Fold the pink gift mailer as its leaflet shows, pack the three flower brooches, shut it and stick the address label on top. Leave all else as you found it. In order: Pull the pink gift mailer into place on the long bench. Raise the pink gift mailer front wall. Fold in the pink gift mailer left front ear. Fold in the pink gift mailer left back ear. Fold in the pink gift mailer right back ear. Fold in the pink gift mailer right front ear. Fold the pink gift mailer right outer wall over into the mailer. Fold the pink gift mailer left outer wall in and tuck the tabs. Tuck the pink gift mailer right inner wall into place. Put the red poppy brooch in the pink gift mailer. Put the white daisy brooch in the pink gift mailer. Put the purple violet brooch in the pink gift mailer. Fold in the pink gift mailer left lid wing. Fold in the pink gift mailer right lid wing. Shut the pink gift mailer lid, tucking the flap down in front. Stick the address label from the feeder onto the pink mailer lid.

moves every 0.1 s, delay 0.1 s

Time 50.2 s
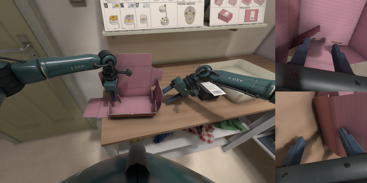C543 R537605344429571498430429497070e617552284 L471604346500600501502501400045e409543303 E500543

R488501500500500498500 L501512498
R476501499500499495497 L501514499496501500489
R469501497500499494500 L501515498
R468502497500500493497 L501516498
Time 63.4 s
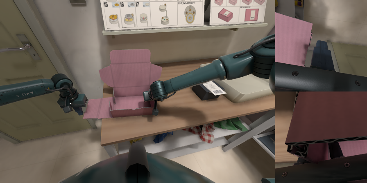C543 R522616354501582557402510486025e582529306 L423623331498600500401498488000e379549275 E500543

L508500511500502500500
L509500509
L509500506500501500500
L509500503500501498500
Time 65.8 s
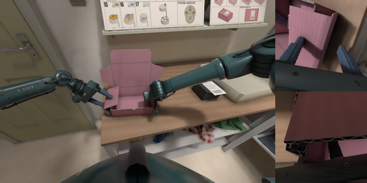C543 R523616353502583556402511487025e582529306 L461605339569572507429570493070e380555276 E500543

L521502505499502508494e513493520
L525501506501501512500e517488525
L523502508503499516494
L514503509506496520500
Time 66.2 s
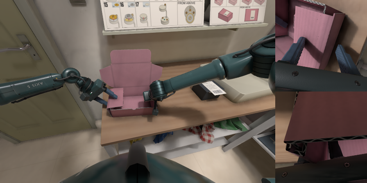C543 R523616353502583556402511487025e582529306 L468605340562579506422562494064e385552283 E500543

L504504509509494523493
L499504510511494523500
L498504512512495522490
L496507513513495523493
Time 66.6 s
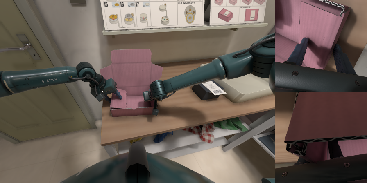C543 R523616353502583556402511487024e582529306 L472606344533592520406535494052e393544292 E500543

L497508514515496522490
L496511515517497518492
L495514515518498514490
L496518513515499508494
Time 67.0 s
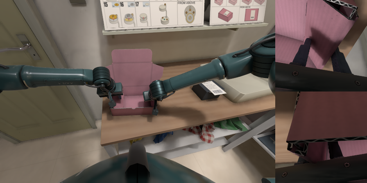C543 R523616353503583556401512487024e581529306 L470608349501591542400505493038e402541299 E500543

L496518510511499503465
L495513506505500501500
R501516499 L498508502
L497506501
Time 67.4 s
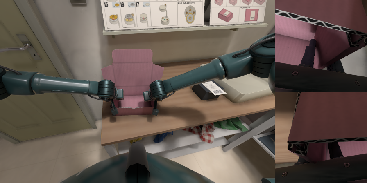C542 R523616354503583556402512487024e582529306 L468613353495582558400499492020e404544300 E500543

L496505501
L497503501
L497502501
L497501501
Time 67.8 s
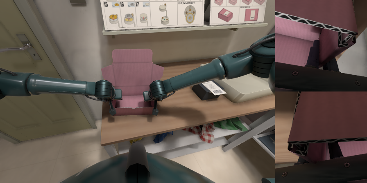C543 R523616353503583556402512487024e582529306 L467612353496581558400500494009e402544299 E500543

L497500501
hold
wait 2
L496505502498498505507
L494510502498497509500e514497509
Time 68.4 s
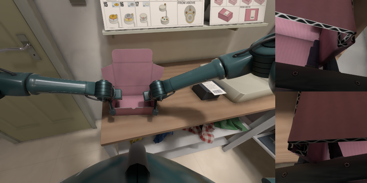C543 R523616353502583556402512487024e582528306 L467612352496581558400500494009e402543299 E500543

L494513501498497510500
L494517501498498509507
L494522501498498506507
L495524501498498505507
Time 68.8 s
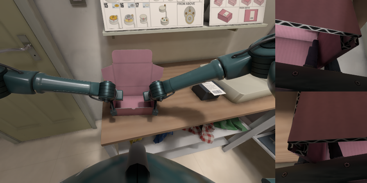C542 R523617354503583556402512487024e581529307 L466613353489581558401491493014e406543302 E500543

L495524501498498505507
L495524501499498504510
L495524501499498503508
L496521501500498503500
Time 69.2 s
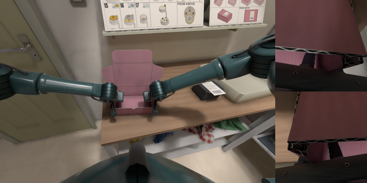C542 R523617354503583556402512487024e581529307 L466616353487582556401489494024e407544302 E500543

hold
hold
hold
R501505496501503501503
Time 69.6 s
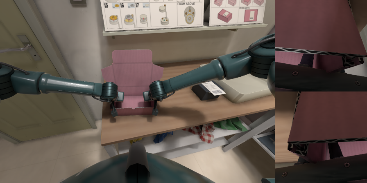C542 R523617354503583556402512487024e581529307 L466617353486583554401488493024e407544303 E500543

R501493492499505504505 L497518503503499501500
R500479491498506506500 L499512502503500498500
R500465492495507507506 L500506501504501495500
R500462486487505504500 L501499501504502494500
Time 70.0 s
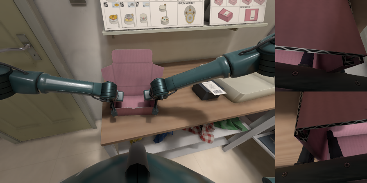C543 R523612350501585552400506492027e584526304 L466616352488583554401490494024e406543301 E500543

R503463479482503502504 L502495500503502494495
R516468475483505501500 L502495500503501496500
R530475473486507501507 L501498500502501498495
R541483474491509500500
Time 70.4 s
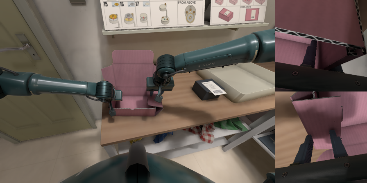C543 R526596341501595532400501500035e592517298 L467614351496583556400498496019e403543299 E500543

R547488475495511500506 L502501500501500500496
R550491474497513500500e540497466 L513501502
R551493474497514500506e539500463 L526501505500500500497
R550495473497515500500e538506461 L533501506500501500500
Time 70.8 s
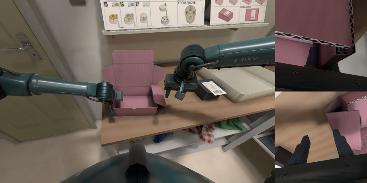C543 R546590330504597523401501516048e608515286 L469614352497582557400499496010e404544300 E500543

R549496471498517500504e537511458 L536501506
R548498469499518500500e536521456 L538501506
R548500468499520500505e534529453 L538501506500501501500
R548500468499521500500 L537501506
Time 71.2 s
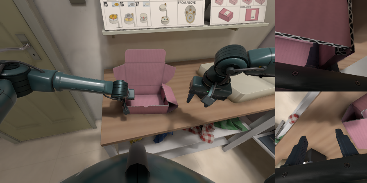C543 R567587317509598519408501539058e624520267 L485615355497582557400499497009e418545306 E500543

R548500467500521500505 L537501506500501500500
R548500467500521499500 L537500507
R547501467499521499504 L538500507500501500500
R547501467499521500500 L538500507500501500500
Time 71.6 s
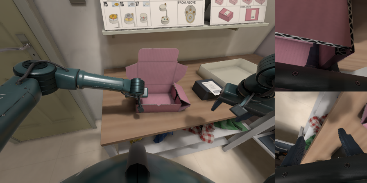C543 R587587303514598516424500565068e635536244 L501614357498582557400498498010e433547310 E500543

R547500467500521500504 L537500506
R544500468499519499500e494530453 L537500506500502500500
R540500471499518499500e492514458 L536501506
R532500477499514499500e493505466 L532501506
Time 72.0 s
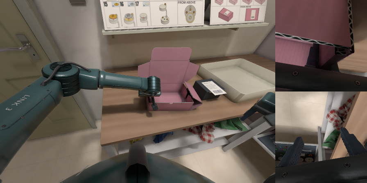C543 R606586289517598511447500585076e634554222 L517614360499582557400499500009e449549310 E500543

R523500484500510499500e494501477 L526500504501501500517
R512500492 L515500502
R504500498500502500503 L505500501
L500500501500500500500
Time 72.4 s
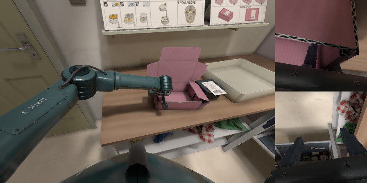C543 R616586282519598508461501592076e632556211 L528614362499582557400499501020e460550309 E500543

hold
R500501500
L499499499
L499489495497500500500
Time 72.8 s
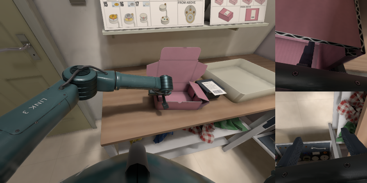C543 R617586282519598507461501592079e632556211 L529614362499582557400499501026e460550309 E500543

L500477489493500500504
L500468483487500500500
L497465478482500501500
L488467473481500501500
